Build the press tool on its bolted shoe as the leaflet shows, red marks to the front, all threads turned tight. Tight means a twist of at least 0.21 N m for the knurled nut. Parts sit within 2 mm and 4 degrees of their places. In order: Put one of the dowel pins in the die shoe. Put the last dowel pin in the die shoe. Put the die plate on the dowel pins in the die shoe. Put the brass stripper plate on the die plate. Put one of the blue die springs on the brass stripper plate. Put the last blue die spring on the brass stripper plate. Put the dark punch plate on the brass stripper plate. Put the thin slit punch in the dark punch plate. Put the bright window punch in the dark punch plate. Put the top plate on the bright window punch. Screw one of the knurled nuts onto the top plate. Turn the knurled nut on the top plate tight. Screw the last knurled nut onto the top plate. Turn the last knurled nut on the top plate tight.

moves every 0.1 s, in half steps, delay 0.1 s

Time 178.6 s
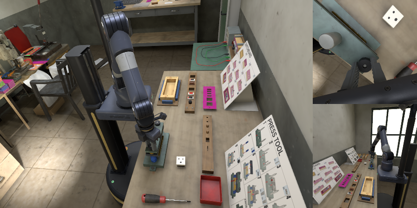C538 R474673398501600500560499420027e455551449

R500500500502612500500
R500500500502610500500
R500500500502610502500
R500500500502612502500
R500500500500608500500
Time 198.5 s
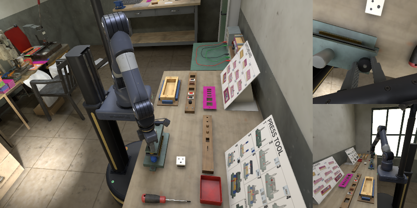C538 R474674398500600500534500406027e456551449

R498500502500518500500
R498500502500518500500
R498500502500518500500
R500500502500520500500
R500500500500494500500
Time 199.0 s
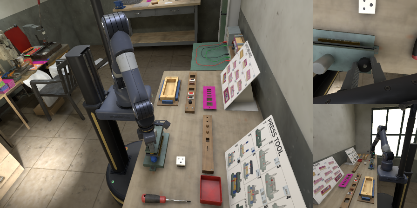C538 R474674397500600499519499402027e456551449

hold
hold
hold
hold
R500500502500508500500
R500500502500518500500
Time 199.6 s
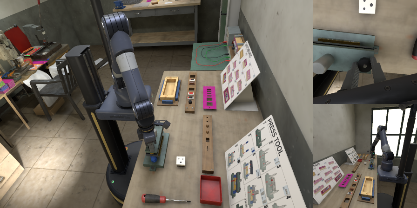C538 R474674397500600499521499402027e456551449

R500500502500516500500
hold
hold
R500500500500502500512
hold
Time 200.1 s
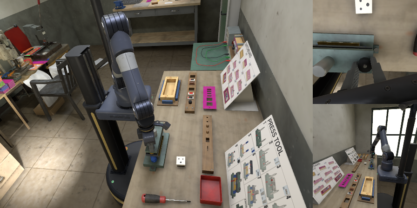C538 R474674398500600499515499401031e456551449

hold
R498498502
hold
hold
R500500500
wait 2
R500474500
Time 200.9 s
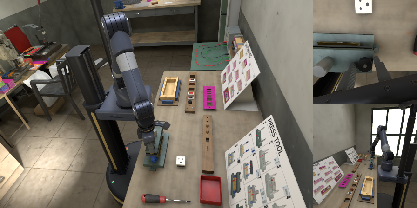C538 R474674398500600499514499401039e456551449

R500448502500496500509
R499432514500476500500
R498432528500454500515
R497440538500436500500
R498456544500426500513
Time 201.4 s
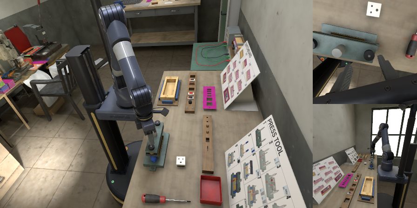C538 R474658403500600499544499410058e451545463

R498466546500422500500
R498470544500424500514
R496472545500424502500
R496472547500422502514
R498474546502422500500
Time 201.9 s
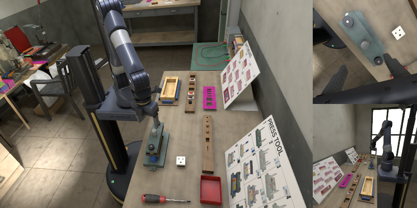C538 R473649415500600499593500463090e446541477

R498474544502424500513
R496474545500422500500
R496474543500424500509
R497478536500438500500
R498482528500450500500
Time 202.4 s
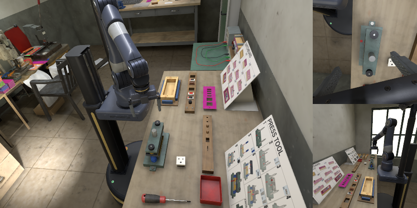C538 R472643427500600499595500530110e440539491

R499490516500472500500
hold
hold
hold
hold
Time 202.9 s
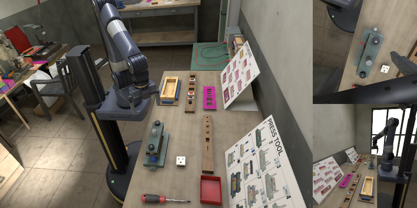C538 R472642429500600499591500542110e439539493

hold
hold
hold
hold
hold
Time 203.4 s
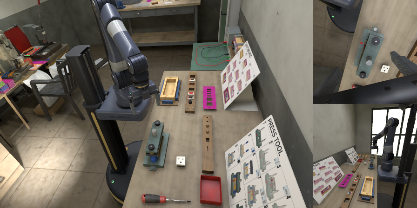C538 R472642429500600499591500542110e439539493

hold
hold
hold
hold
hold
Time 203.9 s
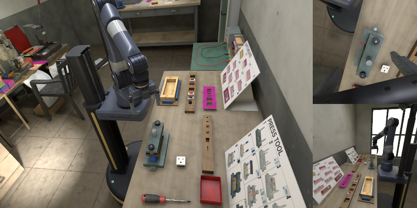C538 R472642429500600499591500542110e439539493

done
